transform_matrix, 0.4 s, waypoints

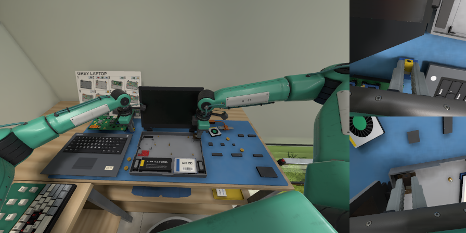R 497 -233 865, 0 1 -100, -97 26 0, 13. L 645 118 835, -1 -1 -100, -97 25 0, 13. Base. Camera 138 -19 1341, 73 -17 -66, -23 -97 0
right matrix: -0.255 -0.967 0.000 0.497 -0.967 0.255 0.009 -0.233 -0.009 0.002 -1.000 0.865; gripper: 0.013
left matrix: -0.246 -0.969 -0.006 0.645 -0.969 0.246 -0.015 0.118 0.016 0.002 -1.000 0.835; gripper: 0.013
base: 0.000 0.000 0.000

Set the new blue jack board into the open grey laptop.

right matrix: -0.252 -0.967 0.030 0.460 -0.960 0.254 0.120 -0.287 -0.123 0.001 -0.992 0.880; gripper: 0.000
left matrix: -0.246 -0.969 -0.005 0.623 -0.969 0.246 -0.015 0.105 0.016 0.001 -1.000 0.874; gripper: 0.000
